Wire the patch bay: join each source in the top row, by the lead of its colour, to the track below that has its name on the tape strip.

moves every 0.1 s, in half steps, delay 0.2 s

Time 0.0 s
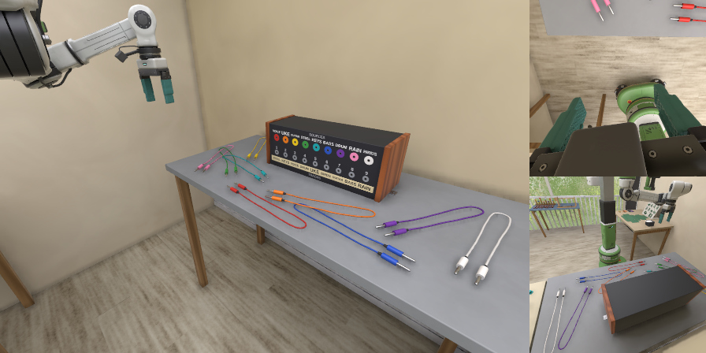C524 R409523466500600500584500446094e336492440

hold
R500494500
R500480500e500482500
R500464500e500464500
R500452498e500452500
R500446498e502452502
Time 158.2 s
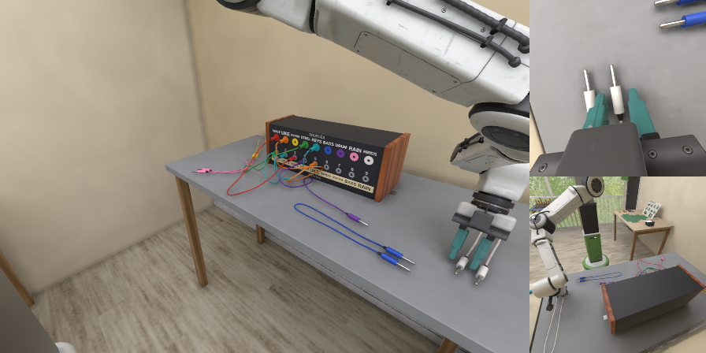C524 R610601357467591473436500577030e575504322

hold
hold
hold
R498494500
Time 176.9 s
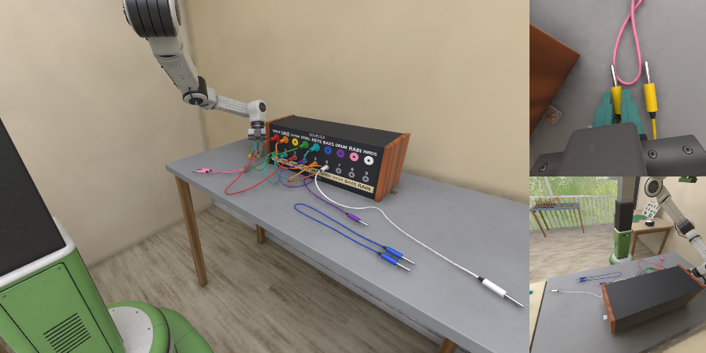C524 R488601531499591458400499501013e428518507

R459458457500480498500
R450446443500468500500
R447438434498460500500
R451432427498458500500e398526425
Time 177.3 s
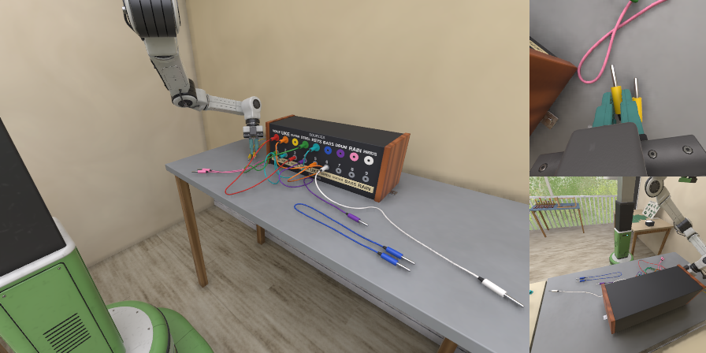C524 R482595525503591458400500493013e415520503

R456432423498456500500
R466434418498454500500
R476434416498454500500
R490438411498456502500
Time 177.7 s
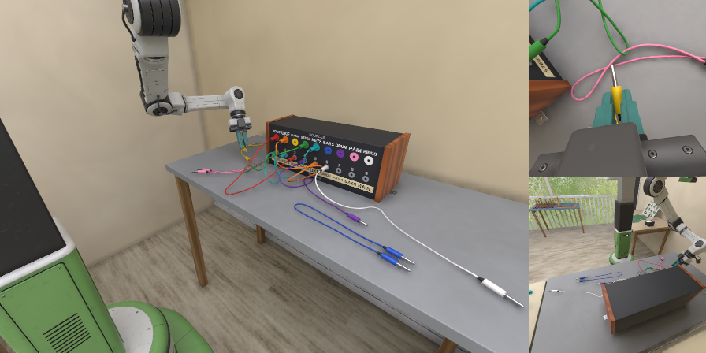C524 R472582510516591462407501463013e393525488

R501444408498456500500
R517452405498454500500
R531460404498454500500
R543470403498454500500
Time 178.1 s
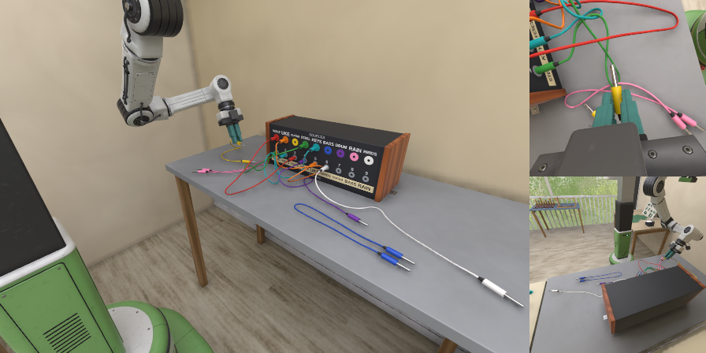C524 R469569492528591469424501435013e382530471

R553478406498454500500
R562488409498456500500
R568496413498456500500
R572502417500454500500
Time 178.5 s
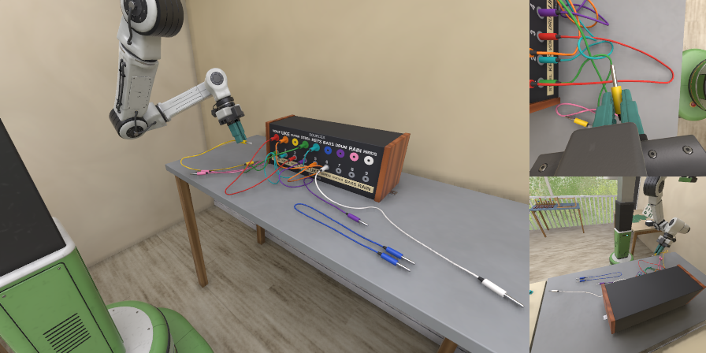C524 R477562472536591480450501413013e383538457

R576506420500454500500
R579510426500454500500e573538483
R581514430498454500500e581536484
R583520434498454500500e589534478
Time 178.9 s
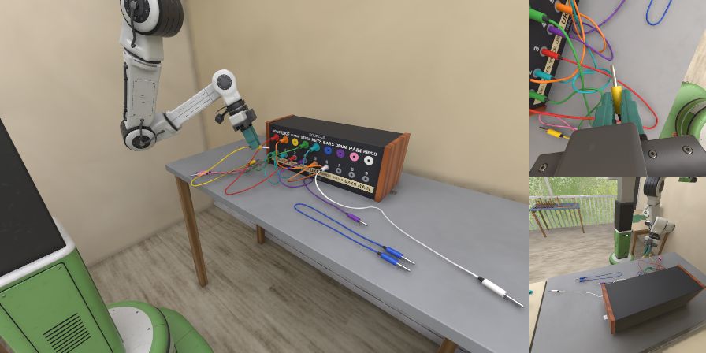C524 R492563454541591493481501402013e394546449

R588524438500454500500e594530471
R590528445500454500500
R593530453500456500500
R594534467500456500500
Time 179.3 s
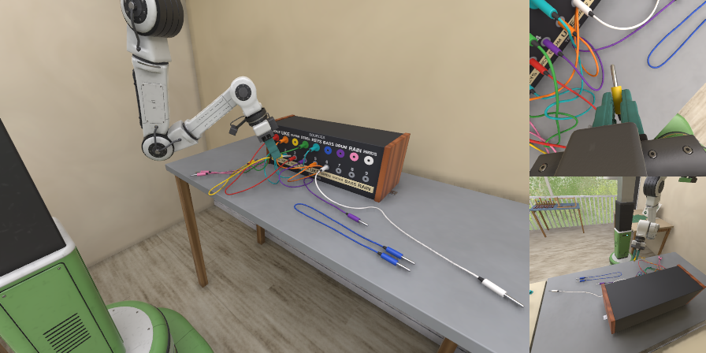C524 R510567440541591506514500401013e412553445

R595538479500454500500
R594542499500454500500
R591546515500456500500
R580544528500462500500
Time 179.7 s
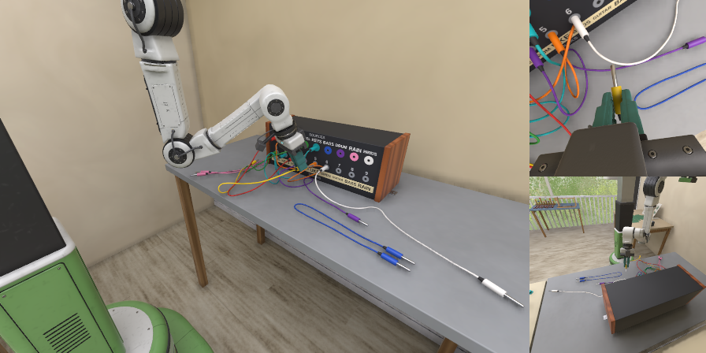C524 R527573433537591517542500409013e433556436

R565538535500470500500
R544528533500480498500
R526518524500488498500
R511510513
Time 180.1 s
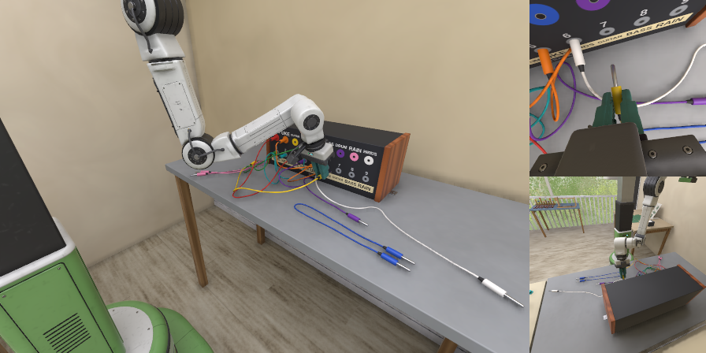C524 R547583437529591529568501427013e449554430

hold
hold
hold
hold
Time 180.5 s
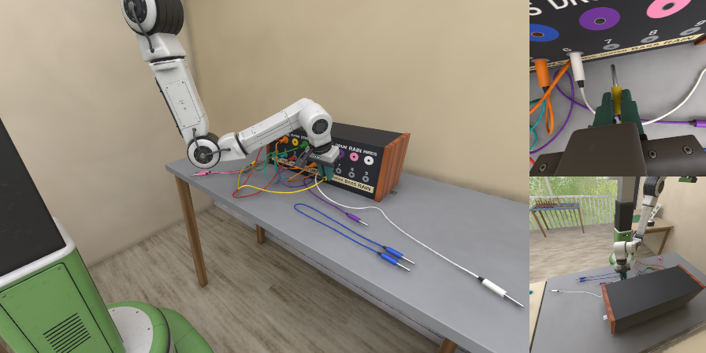C524 R551586440529591530572500431013e452554429

R513498511
R526498520
R526498520
R517498517
R511500513
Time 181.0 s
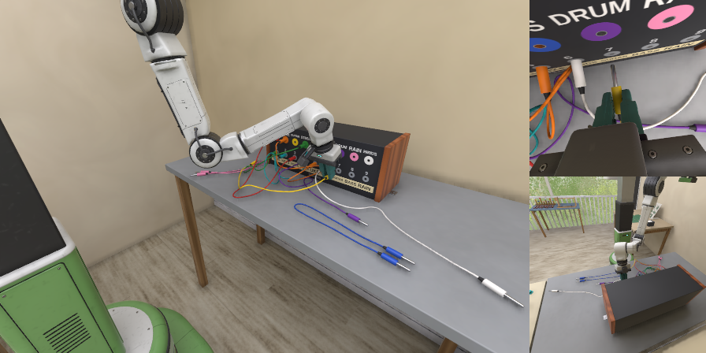C524 R553585442528591530572500431013e454553429

R511500511
R513498515
R515498517
R518500521
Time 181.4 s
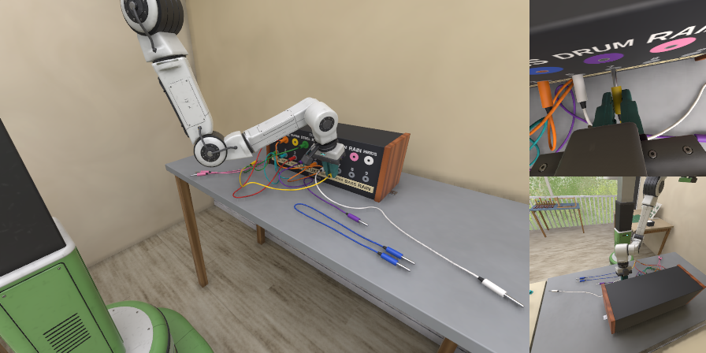C524 R556586445529591530572500431013e457552429

R520500523
R522500524
R524498526e520492493
R517498519
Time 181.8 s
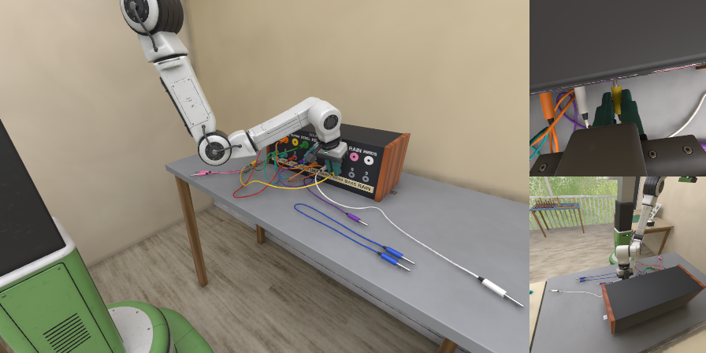C524 R559585448528591529572500430013e460551429

R515498517
R507498512
R500498504
hold
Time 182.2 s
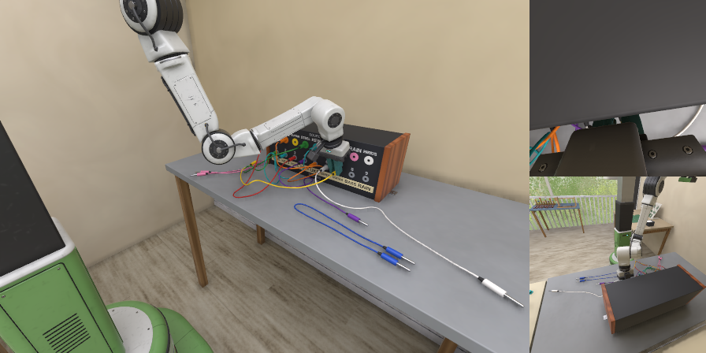C524 R561586449526592528572501430013e463550427

R500498504
hold
hold
R500498504502500498517
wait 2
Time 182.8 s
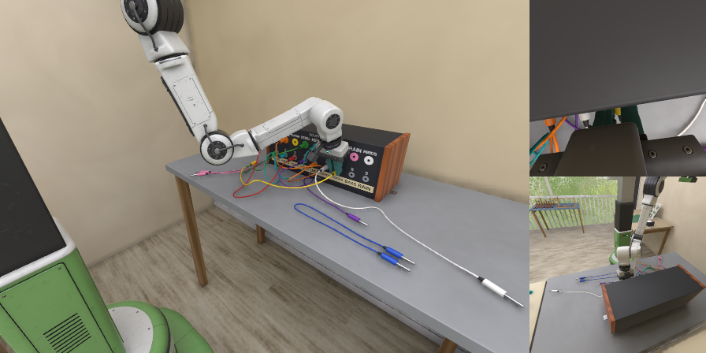C524 R561586449528592529572500430013e461551428

hold
R500498502
hold
hold
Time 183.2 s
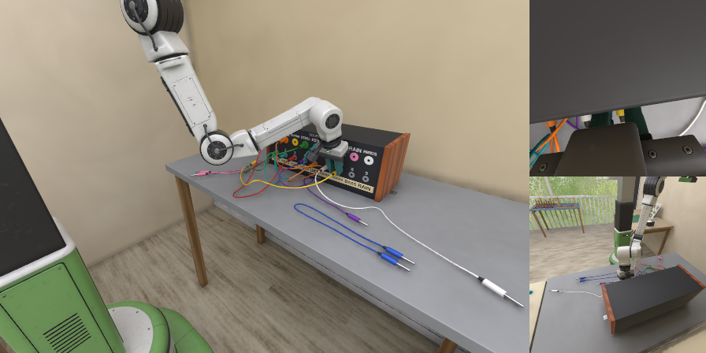C524 R561586450528591529572500430024e461551428

hold
R498494498
R494484496
R484466497500498502500
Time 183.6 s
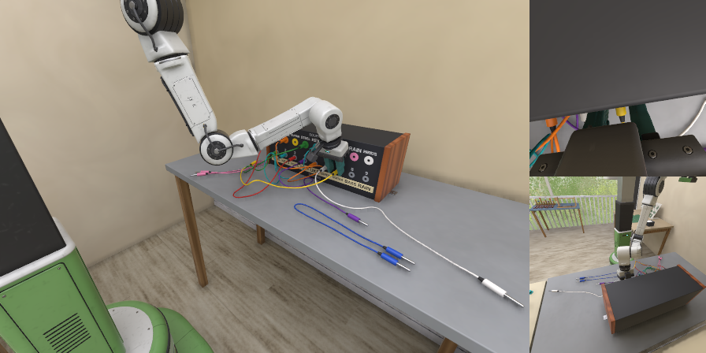C524 R561585450529591530572500430030e461551428

R474448500
R460432505498498502500
R447424514
R438422525496498502500
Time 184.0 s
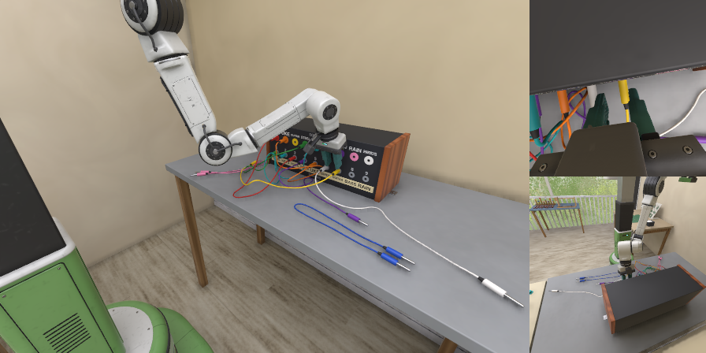C524 R558579449528591530572500431030e460551428

R432428535496496504500
R438446535
R458470525
R473484518498500502500
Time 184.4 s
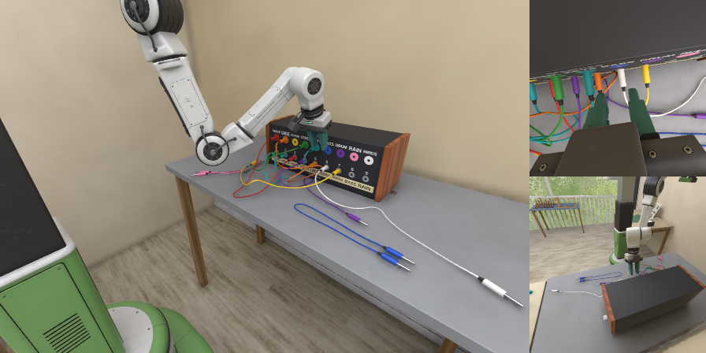C524 R544562455526592528574500432030e457552430

R479490516
R481488515500498502500e499500492
R483488515e502500476
R483486513e505498464
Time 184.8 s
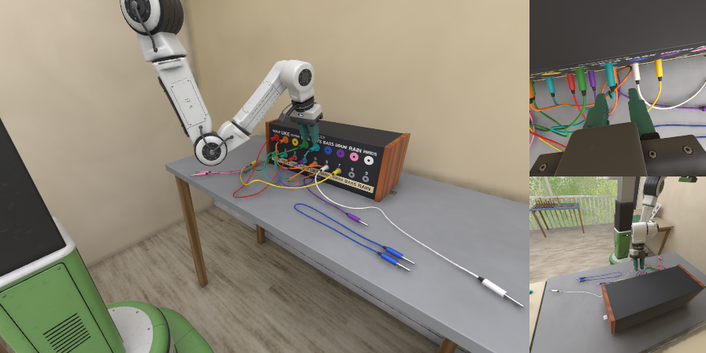C524 R538558459525593527574500432030e455553432

R479488514498498500500e505496458
R471488520e503496454
R458488531498498502500e504494450
R449486540e508490445
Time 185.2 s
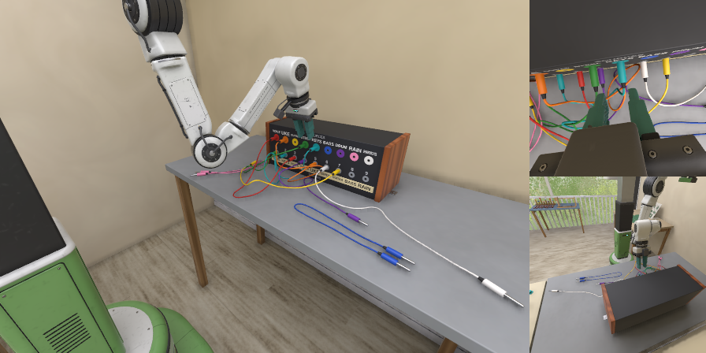C524 R534555462525593527574500433030e456553425

R439488547498498504500e510488449
R428492557498496504500e515486457
R419498568496496504500e518488469
R417504570496496504500e519490485
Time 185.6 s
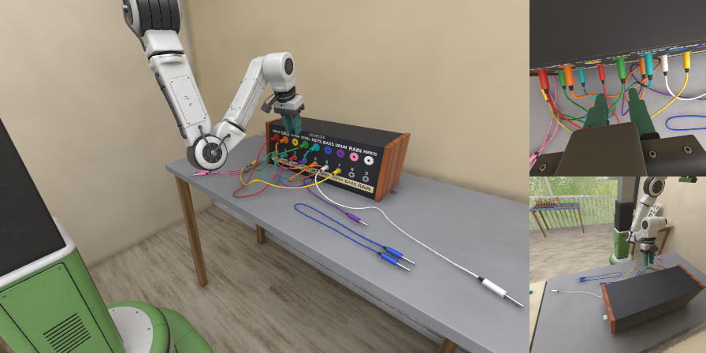C524 R522553470523594526575500434030e457551415

R419512572e520492495
R421520570498496504500e511500509
R423530570496496504500
R425538568
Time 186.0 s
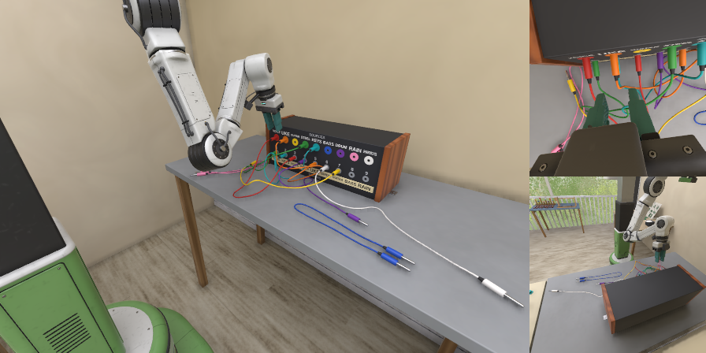C524 R505554485521595524576500435030e460549410

R427546565498496502500
R432554561496496502500
R440558554496496502500
R451558544498498502500
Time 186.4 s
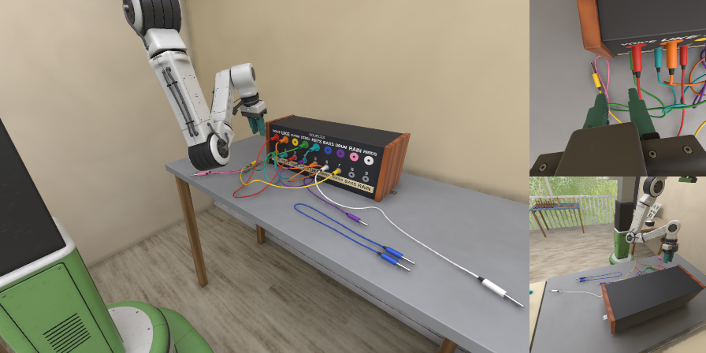C524 R492562497518596522577500437030e458551416

R464550533500498502500
R477538520
R487522509
R494508502500500502500
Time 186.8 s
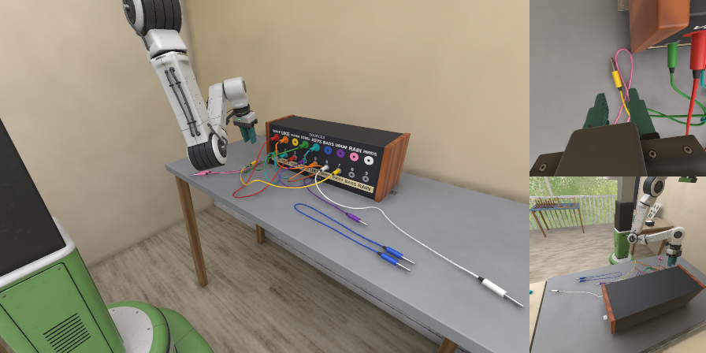C524 R481574507517596521579500438030e456552419

hold
R500500500
hold
R502500500
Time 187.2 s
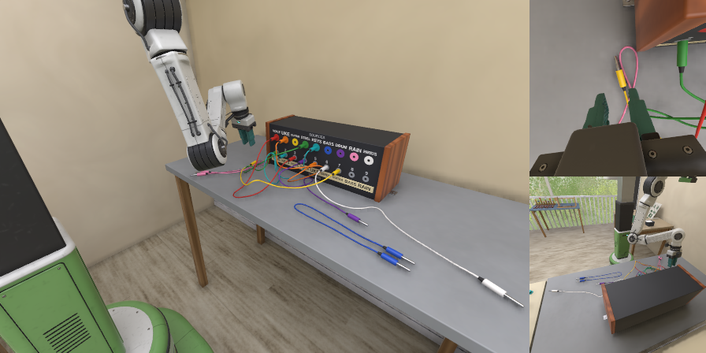C524 R479577508516597521579500439030e456552419

R502510504500498500500
R504524506500494498500
R507546510500490498500e507496489
R509564509500488500500e507494487
R507574510500490500500e509494485
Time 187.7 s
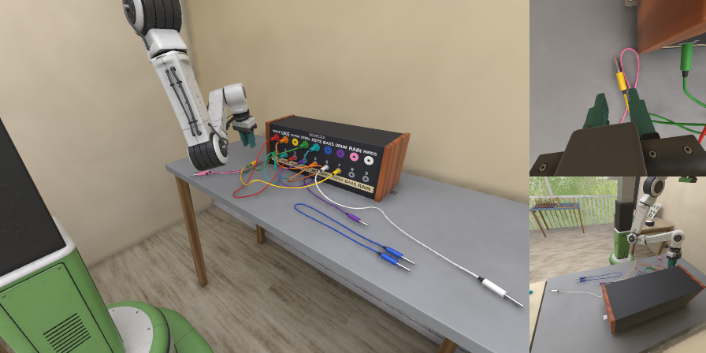C524 R480580509516596521581500441030e457552418

R504574506500492500500e509494487
R502562502e505498490
R502546500
R500530500
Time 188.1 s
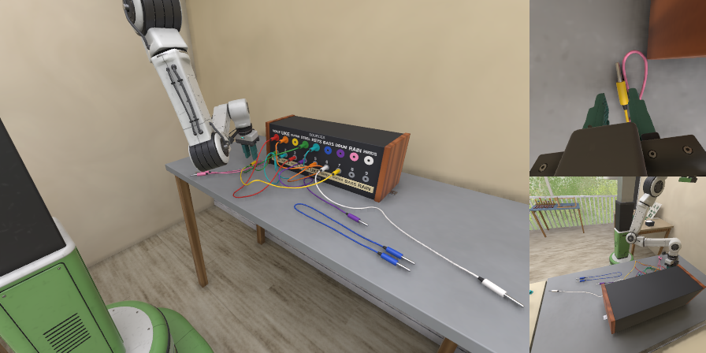C524 R481594511514597521584500446030e458551416

R500518500
R500508500
hold
hold
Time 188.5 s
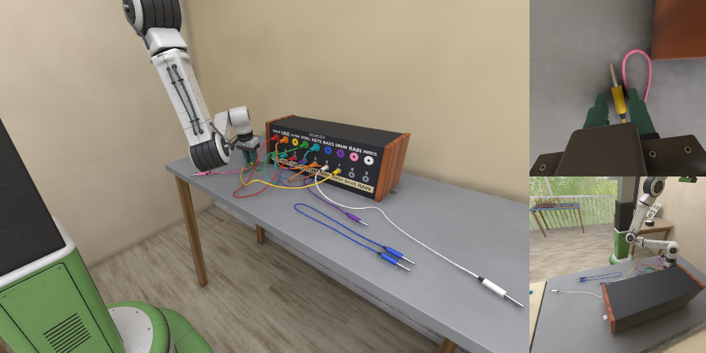C524 R481601511514597522585500447029e459550415

hold
R500506500500500500470
hold
hold
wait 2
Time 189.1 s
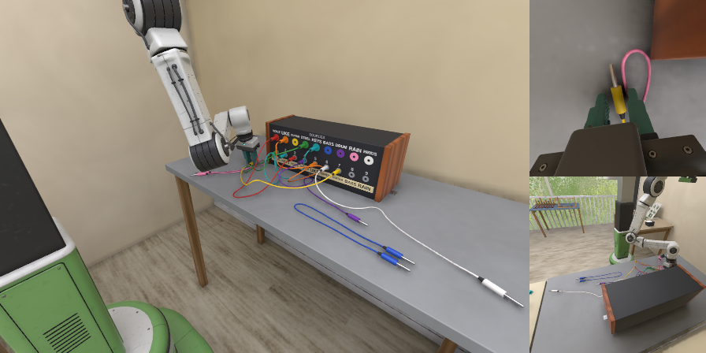C524 R482601511515597521584499446023e459550415

hold
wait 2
R492494503
R488478501
R483454493500504502500
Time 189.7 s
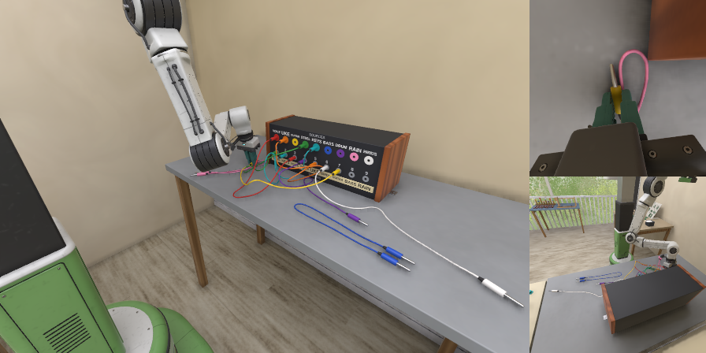C524 R482601510515597521584498446013e459550415

R475434486500508500500
R465418484500512500500
R459408485500516500500e522492504
R461402493500516502500e526494524
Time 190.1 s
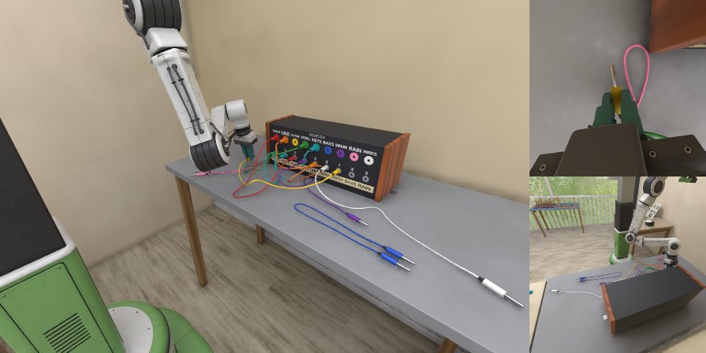C524 R478592509515597521583500444013e459550414

R470402502500516500500
R480424507500512500500
R492452505498508500500e520498533
R500464504498506500500e593466517
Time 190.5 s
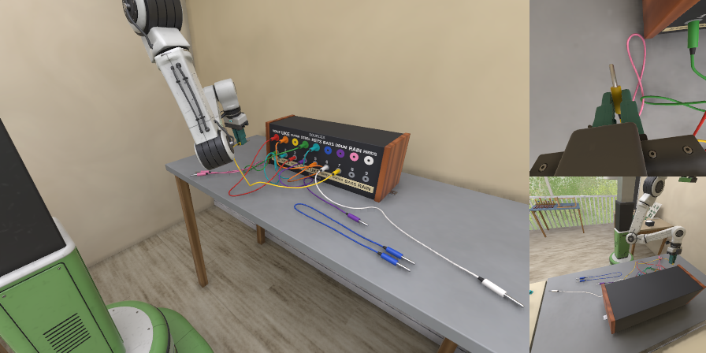C524 R472575507517596520577500437013e461550419

R501462508500504500500e618450518
R499464510502504502500e600450519
R499468508e582454518
R500478504e555466514
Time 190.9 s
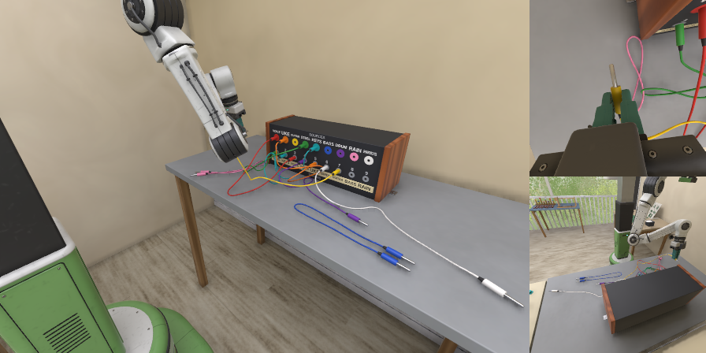C524 R470563509518597518573499432013e475545424

R500490502500500500500e523484506
R500498500e504496502
hold
hold
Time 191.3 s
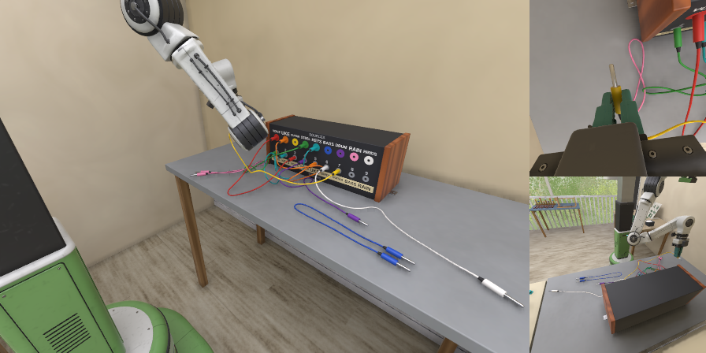C524 R470559510518597519572500431013e486538427

hold
B500499500
B499495500
B497487500
B495478500
